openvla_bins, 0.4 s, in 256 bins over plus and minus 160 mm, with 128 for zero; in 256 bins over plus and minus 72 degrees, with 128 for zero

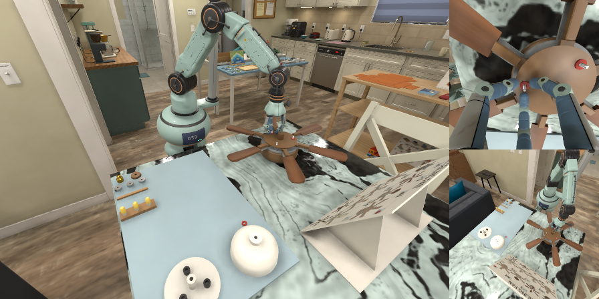R 229 -92 964, 1 82 57, 11 56 -82, 23, tips 0 -20 147, 17 9 147, -17 9 147. Base. Camera 574, 0 -82 -57

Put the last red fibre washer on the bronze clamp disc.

128 101 110 128 128 128 40 128 129 128 128 128 128 128 128 128 128 128 128
